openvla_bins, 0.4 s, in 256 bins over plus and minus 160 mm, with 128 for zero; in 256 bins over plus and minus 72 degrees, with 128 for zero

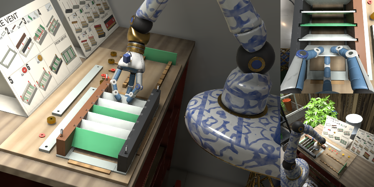R -50 13 1224, -21 98 -6, -74 -13 66, 22, tips 0 -19 147, 17 9 146, -16 10 147. Camera 707, 9 -85 -51

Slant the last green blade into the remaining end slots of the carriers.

134 106 132 129 128 128 40 128 128 128 128 128 128 128 128 128
